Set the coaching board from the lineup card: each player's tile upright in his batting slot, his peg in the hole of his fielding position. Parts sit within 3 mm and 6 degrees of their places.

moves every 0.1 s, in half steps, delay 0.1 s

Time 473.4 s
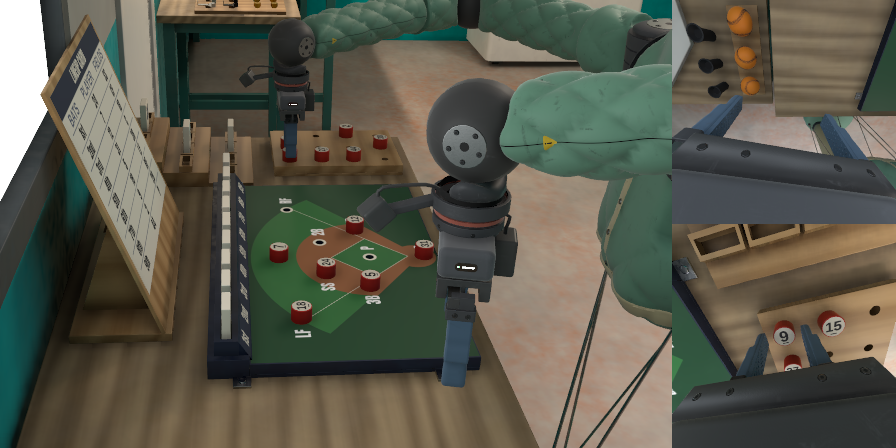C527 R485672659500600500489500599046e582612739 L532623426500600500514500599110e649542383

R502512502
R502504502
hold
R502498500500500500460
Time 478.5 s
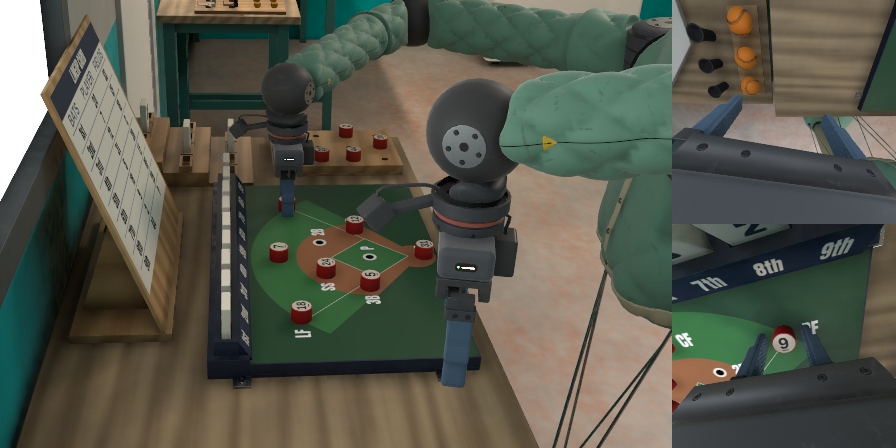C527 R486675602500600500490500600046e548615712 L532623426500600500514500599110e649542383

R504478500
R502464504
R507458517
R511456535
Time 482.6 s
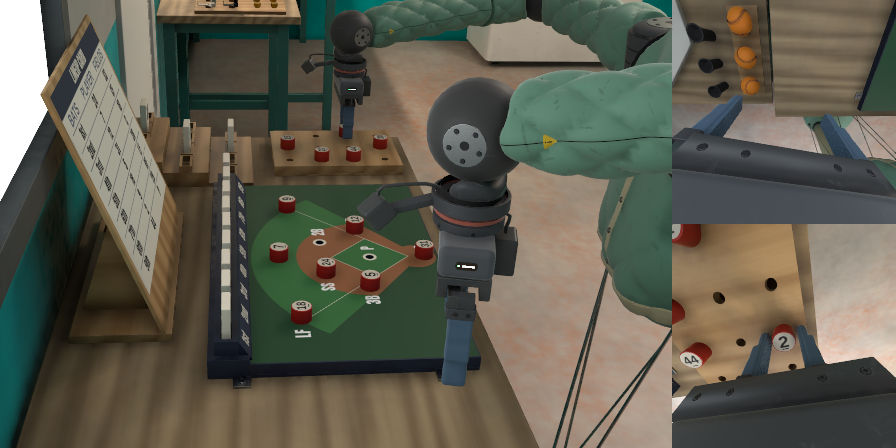C527 R513674694500600500489500599029e624610754 L532623426500600500514500599110e648542382

R502496500500500500500
hold
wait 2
R502480500
R502464498
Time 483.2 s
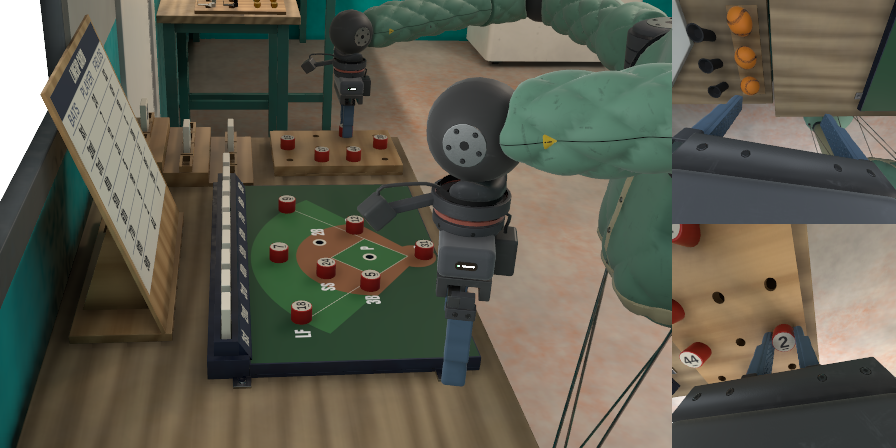C527 R513674694500600500489500599028e624610754 L532623426500600500514500599110e648542382

R501456488
R498456472
R496464442
R492472415
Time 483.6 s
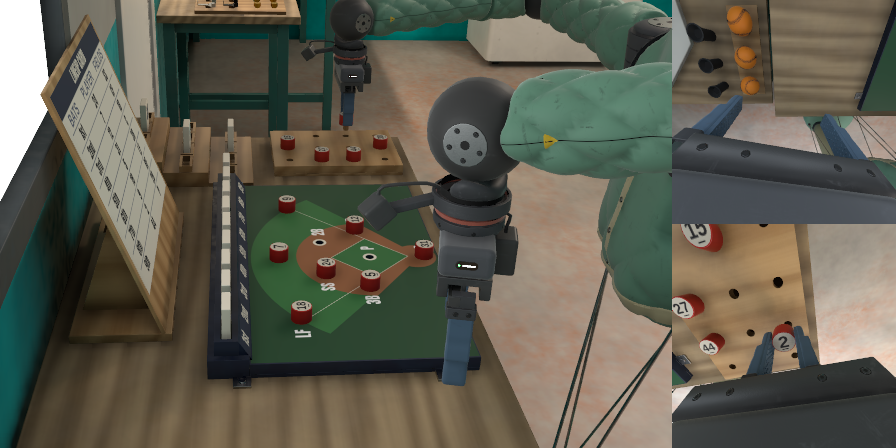C527 R513665690500600500489500599028e620608753 L533623426500600500514500599110e648542382

R491482401e427496483
R492488393e419494478
R492490393
R492492393
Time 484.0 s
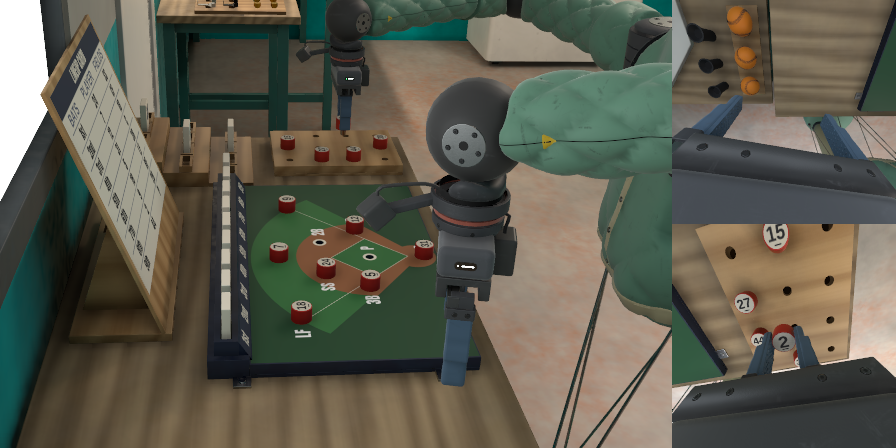C527 R510662668500600500489500599028e604608749 L532623426500600500514500599110e648542382

R492492395
R492492395e412498463
R492492397e411496457
R492492397e409496453
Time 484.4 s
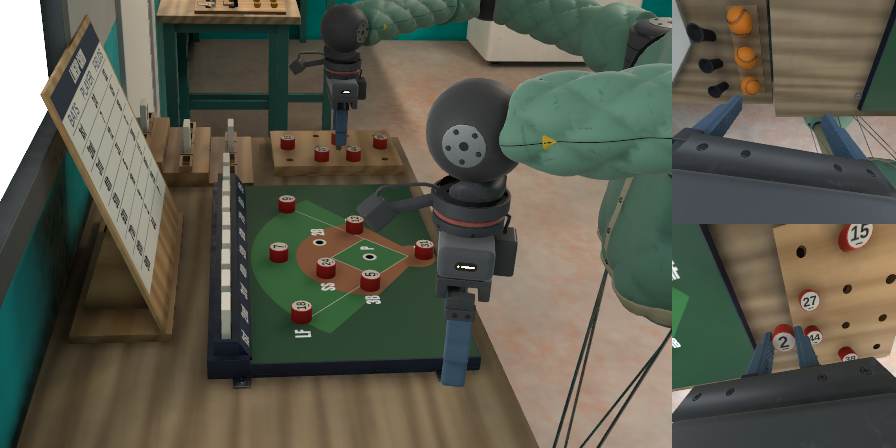C527 R508660644500600500489500599028e585607741 L532623426500600500514500599110e648542382

R492492395
R492492397
R492492397
R492492397
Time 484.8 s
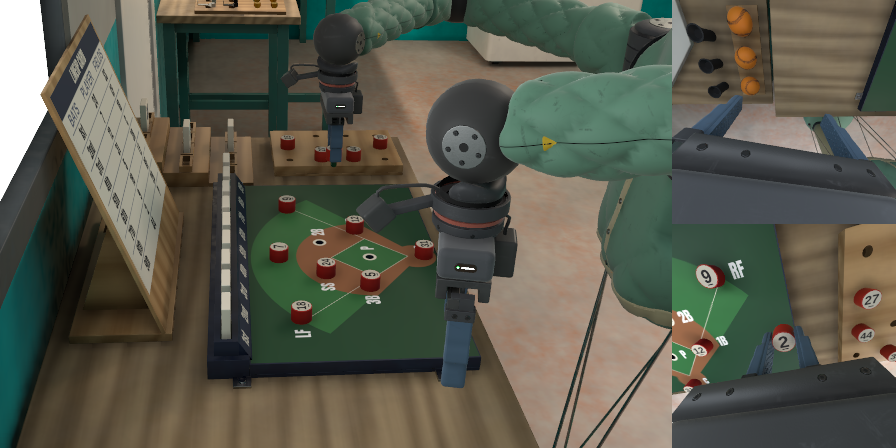C527 R505659621500600500489500599028e566607728 L532623426500600500514500599110e649542382

R492492395e411496425
R494492397e419494424
R494492397e422498420
R491496399500502500500e426502418
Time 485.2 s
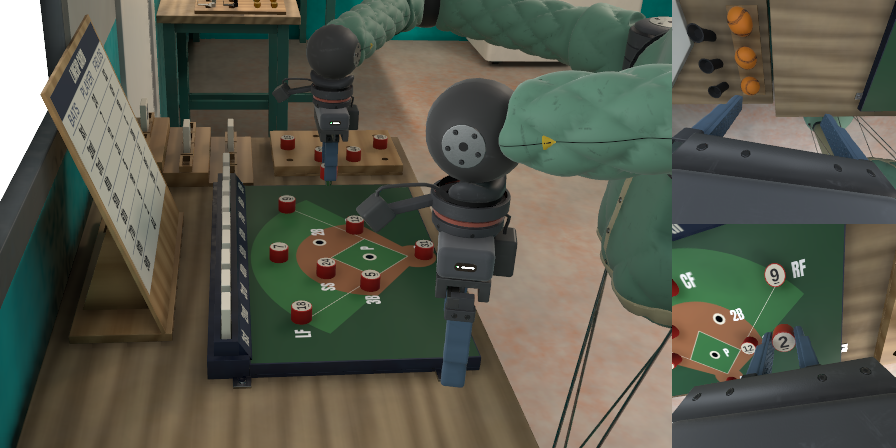C527 R503658597500600500489500599028e548606712 L532623426500600500514500599110e649542382

R493496409
R494500421
R497502438
R497506456
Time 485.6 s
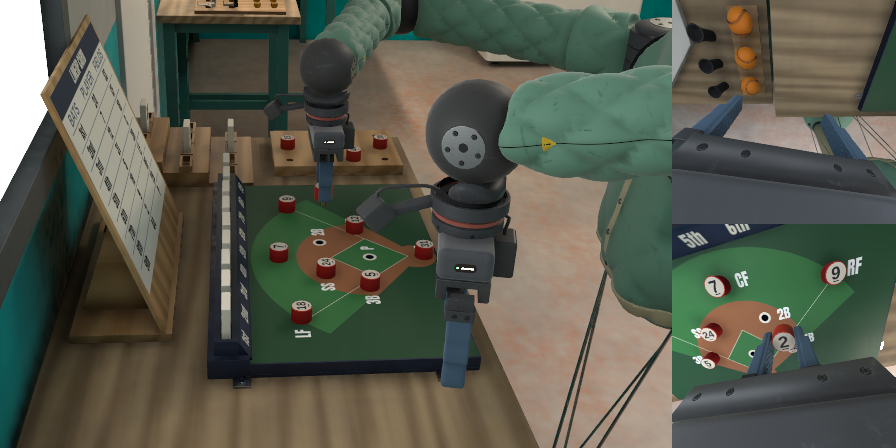C527 R501658578500600501490499600028e536606697 L532623426500600500514500599110e649542383

R500508476
R503510490
R502510498
R502508502
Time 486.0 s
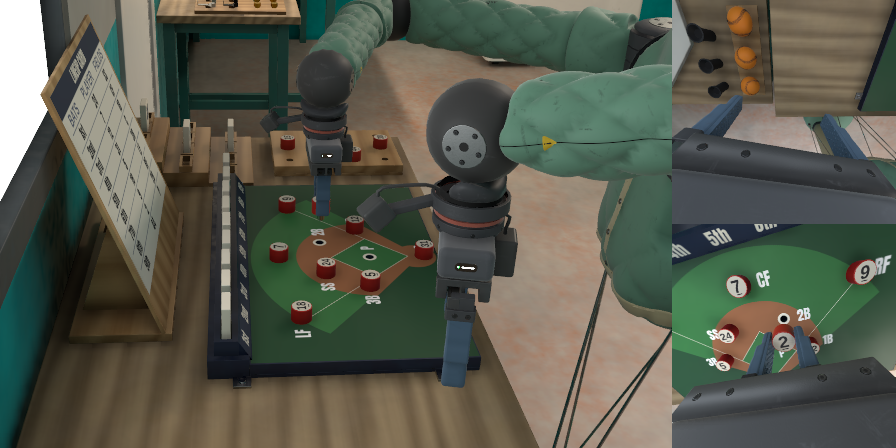C527 R501661573500600501490499600028e534608694 L532623426500600500514500599110e649542383

R502504502
hold
hold
hold
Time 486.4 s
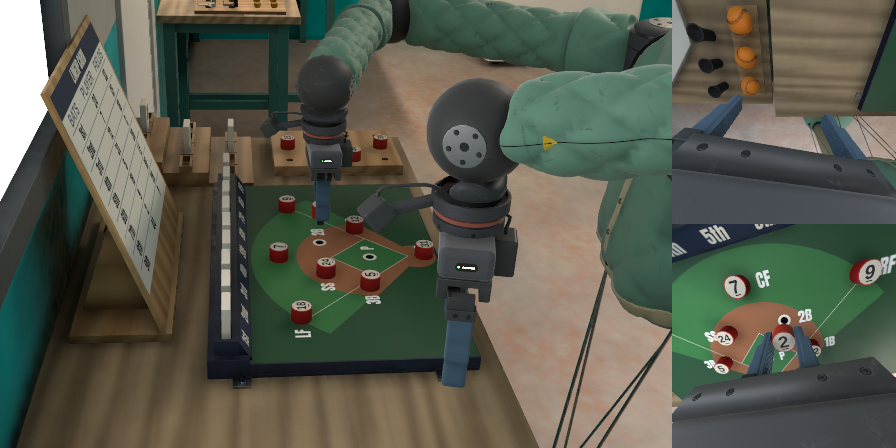C527 R501662572500600501490499600028e534608694 L532623426500600500514500599110e649542383

hold
hold
R502496504
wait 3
R504512500
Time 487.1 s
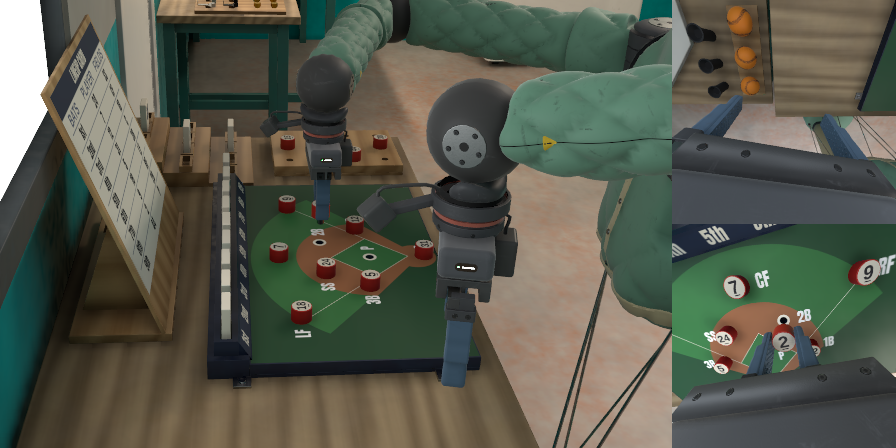C527 R500662573500600501490499600028e534608694 L532623426500600500514500599110e649542383

R504526500
R502532500
R502532502
R502530502
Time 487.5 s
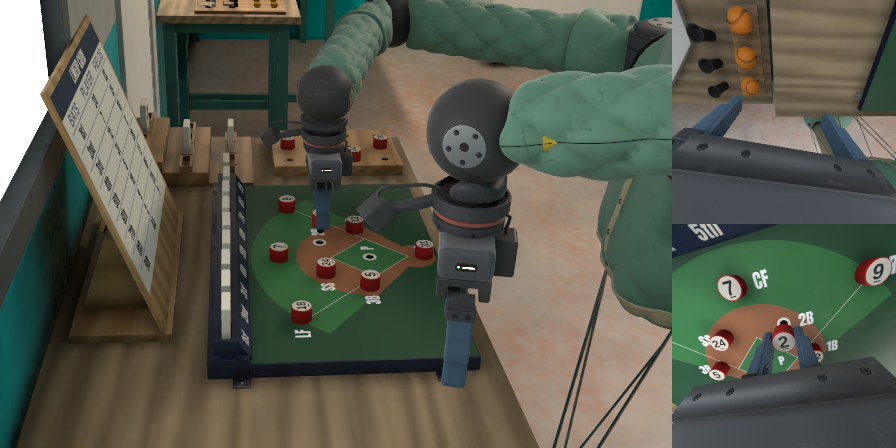C527 R501668573500600501490499600028e534612694 L532623426500600500514500599110e649542383

R502528502
R504520500
R504512500
hold
